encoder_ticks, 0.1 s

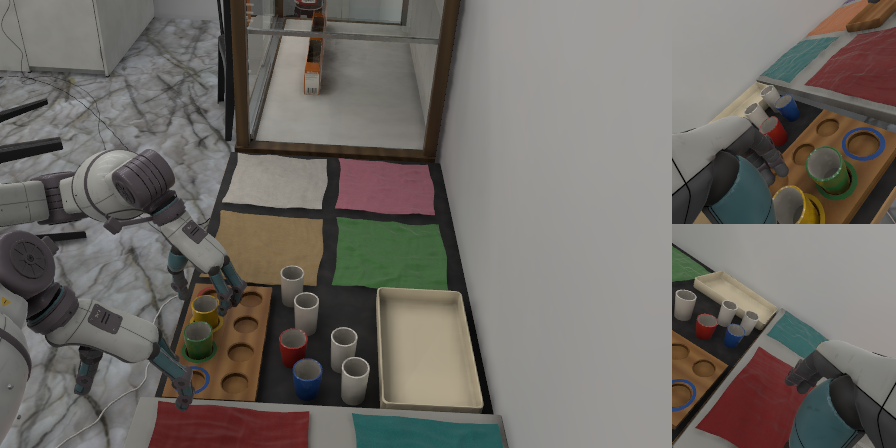R joints 136 37 -81 126 68 -96 87, 636 -9 188, 0 0 -100, 100 0 0, 119, tips 21 -14 152, 30 130 154, 6 130 155. L joints 72 58 -19 125 63 -87 23, 670 297 83, 1 -1 -100, -94 34 -1, 67, tips 21 -14 153, 30 -101 154, 6 -102 154. Torso joints 286. Base. Camera 903 -613 927, 1 81 -58, 100 3 5
3592,2463,1125,3486,2821,950,3037,119,21,-14,152,30,130,154,6,130,155,2867,2703,1837,3466,2766,1053,2307,67,21,-14,153,30,-101,154,6,-102,154,286,0,0,2048

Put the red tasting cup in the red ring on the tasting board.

3592,2464,1125,3485,2821,951,3037,119,21,-14,152,30,130,154,6,130,155,2923,2688,1826,3455,2776,1010,2323,67,21,-15,153,30,-102,154,6,-102,154,286,0,0,2048
